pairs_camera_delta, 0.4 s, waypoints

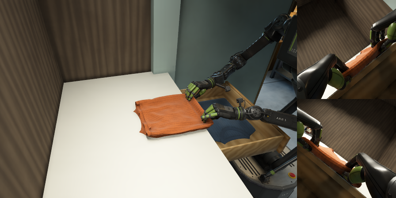R 234 2 1091, -62 78 8, -58 -39 -72, 2, tips 16 42 124, 20 60 126, 4 57 126, -12 53 122, -28 52 109. L 272 90 968, -73 51 45, 67 62 40, 2, tips 16 -32 123, 21 -50 126, 3 -48 126, -12 -45 121, -28 -88 110. Base. Camera 800, -1 -81 -59

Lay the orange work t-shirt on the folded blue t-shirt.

R: position x=+16 y=-123 z=-82 rotation rx=+5.5 ry=+4.6 rz=-7.1 grip=-2 thumb thumb_x=+4 thumb_y=+37 thumb_z=-22 index index_x=-1 index_y=-25 index_z=-11 middle middle_x=+0 middle_y=-13 middle_z=-6 ring ring_x=+1 ring_y=-4 ring_z=-2 little little_x=+0 little_y=+0 little_z=+0 | L: position x=+10 y=-119 z=-86 rotation rx=-0.7 ry=+6.2 rz=-7.9 grip=-2 thumb thumb_x=+3 thumb_y=-33 thumb_z=-16 index index_x=-3 index_y=+24 index_z=-13 middle middle_x=+2 middle_y=+12 middle_z=-7 ring ring_x=+1 ring_y=+3 ring_z=-2 little little_x=+0 little_y=-1 little_z=+0 | base forward=+0 left=+0 turn_left=+0.0
